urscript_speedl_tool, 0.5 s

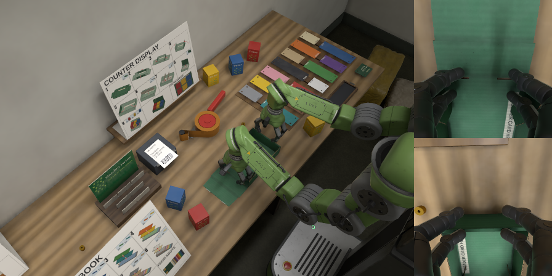R 243 1204 813, -1 100 -1, 74 0 -67, 50, tips 18 -33 147, 18 33 147, -18 33 146, -18 -33 146. L 98 1244 645, 0 100 0, -75 0 66, 58, tips 18 42 147, 18 -33 146, -18 -47 149, -18 44 148. Base. Camera 1272, -1 84 55, 100 1 0

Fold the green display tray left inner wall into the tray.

speedl(in_tool([0.001, 0.000, 0.001, 0.00, 0.00, 0.00]), a=5) # right
rq_move(154) # right
set_thumb([0.000, 0.000, 0.000]) # right
set_index([0.000, 0.000, 0.000]) # right
set_middle([0.000, -0.001, 0.002]) # right
set_ring([0.000, 0.002, 0.002]) # right
speedl(in_tool([0.060, 0.000, -0.003, 0.00, 0.00, 0.02]), a=5) # left
rq_move(169) # left
set_thumb([0.000, -0.008, 0.001]) # left
set_index([0.000, -0.009, 0.003]) # left
set_middle([0.000, 0.020, -0.004]) # left
set_ring([0.000, -0.017, -0.002]) # left
set_base([0.000, 0.000, 0.000])
